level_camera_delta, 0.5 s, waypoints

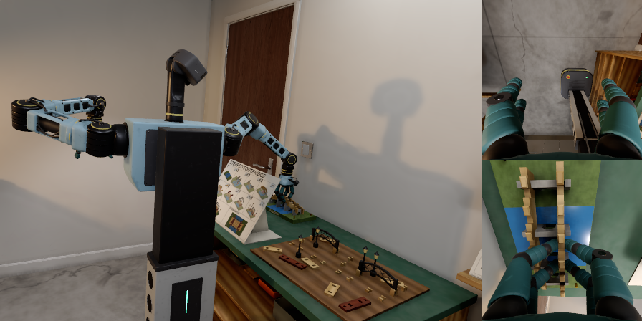R 271 491 1668, -1 100 3, -84 1 -54, 2, tips 18 -9 130, 19 9 130, -19 9 130, -19 -9 131. L -608 288 1395, 0 100 0, 86 0 51, 112, tips 19 66 131, 19 -66 131, -19 -66 131, -19 66 131. Base. Camera 567, 2 18 98, 100 -9 0

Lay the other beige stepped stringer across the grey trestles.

R499504501496500498498t500514494i500478487m500478487r500523487 L500500500500500500500 B500500500
